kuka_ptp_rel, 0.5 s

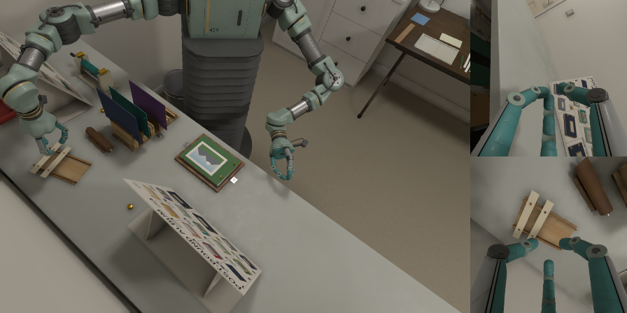R joints 89 67 -91 58 -123 107 78, 488 -610 132, 0 0 -100, 50 87 0, 39, tips 0 -27 147, 24 14 146, -24 14 147. L joints 55 37 -94 99 121 77 93, 648 164 80, 100 -6 -7, 8 10 99, 11, tips 0 24 146, 7 -4 146, -7 -3 146. Torso joints 362. Base. Camera 1130 -216 968, -54 19 -82, 16 98 12

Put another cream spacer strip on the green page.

R: PTP_REL {A1 -5.39, A2 -1.05, A3 1.44, A4 -4.86, A5 3.16, A6 -5.45, A7 -1.52}
R: GRIP(38.5)
L: GRIP(8.6)
